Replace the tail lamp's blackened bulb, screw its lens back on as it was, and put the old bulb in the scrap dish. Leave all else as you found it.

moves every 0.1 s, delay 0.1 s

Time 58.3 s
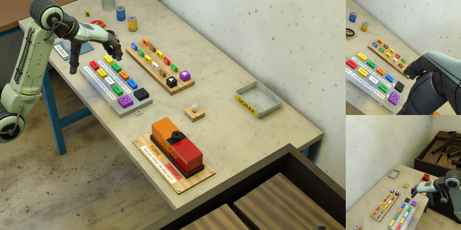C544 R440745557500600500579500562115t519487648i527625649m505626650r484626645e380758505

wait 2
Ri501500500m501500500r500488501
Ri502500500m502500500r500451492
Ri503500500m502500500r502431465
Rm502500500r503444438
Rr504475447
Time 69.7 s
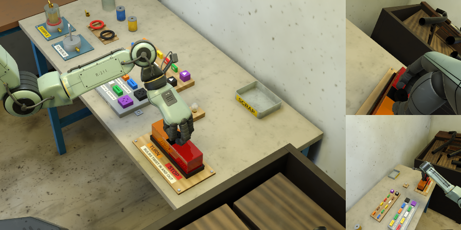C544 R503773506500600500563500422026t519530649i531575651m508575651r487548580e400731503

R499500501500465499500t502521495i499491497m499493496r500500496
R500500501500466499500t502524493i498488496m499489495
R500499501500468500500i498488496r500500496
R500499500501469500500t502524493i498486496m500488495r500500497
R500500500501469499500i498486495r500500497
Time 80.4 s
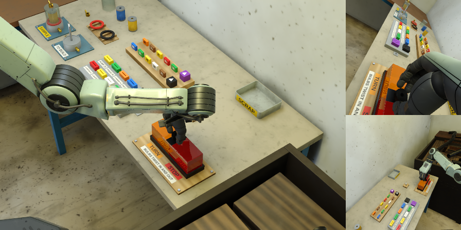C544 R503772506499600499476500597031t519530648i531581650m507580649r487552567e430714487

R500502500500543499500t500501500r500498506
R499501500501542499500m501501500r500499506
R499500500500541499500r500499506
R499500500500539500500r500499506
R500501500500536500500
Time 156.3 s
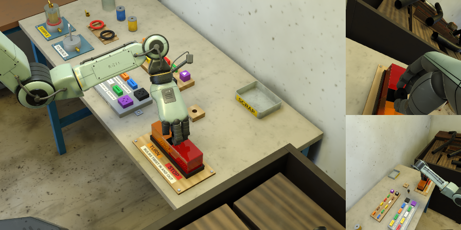C544 R503773506501600500523500403020t519536648i530576650m508576649r487552567e410726508

R500499500500522501500
R500499500500507501500
hold
hold
Rt502516495i499492497m500493497
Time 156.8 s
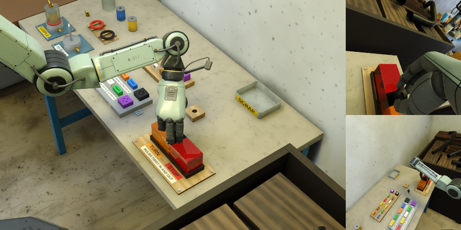C544 R503773506500600500487500401020t519536648i530576650m508576649r487552567e421719511

Rt500505499i500498499m500498499
Rt500499500i500501500m500501500
R500499500500497500500
R500500500500482500500i500501500m500501500
R500500500500467500500t500500499m500501500
R499500500500460500500t500497500i500503500m500503500
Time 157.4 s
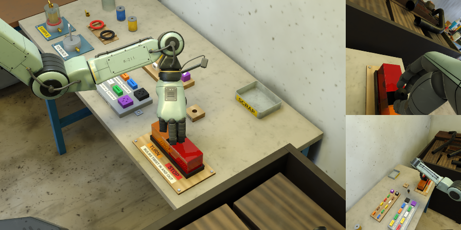C544 R503773506500600500506500400024t519534648i531578650m508578649r487552567e418721510

R499500500500458499500t500495500i500505500m500505500r500498504
R500500499500459499500m500505500r500497507
R500500499500460499500r500497508
R500500500500462499500m500501500r500499507
R499500500500465499500r500500505
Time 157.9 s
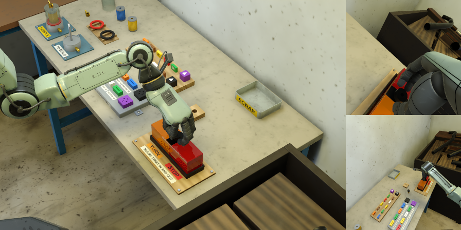C544 R503772506500600500575500433034t519529648i531583650m508584649r487548575e398732502

R499500500501467500500
R500501500501468500500
R501501499500469499500r500500501
R500501499500470499500
R500500500501470500500
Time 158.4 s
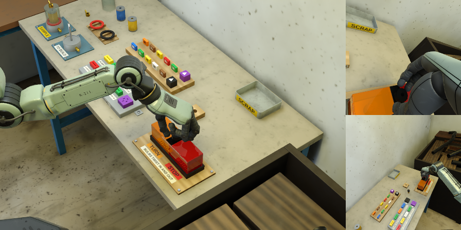C544 R503773506500600499600500496035t519529648i531583650m508584649r487549580e389735495

R500500500501469500500
R500500499501469500500
R500500499500469500500
R500500500500468500500
R500500500500467501500
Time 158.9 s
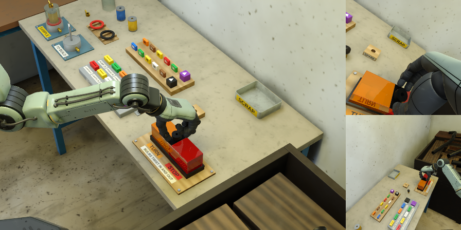C544 R503772506501600499584499554035t519529648i531583650m508584649r487549580e396733491

R500500500500465501500
R501500500501463501500
R501500499500461501500
R500500499500459501500
R500500500500458501500
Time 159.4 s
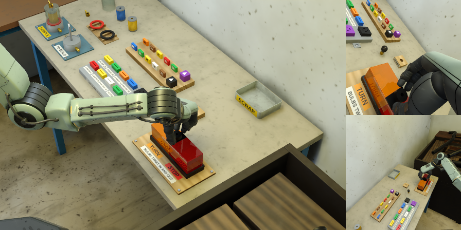C544 R503773506501600500527500596035t519529648i531583650m508584649r487549580e415725487

R500499500500458501500t500499500
R500499501500469501500t500502500i500497500m500497500
R500499501500487501500t501506500i500493500m500493500
R499500500t501509500i500490500m500491500
Rt500510500i500489500m500490500
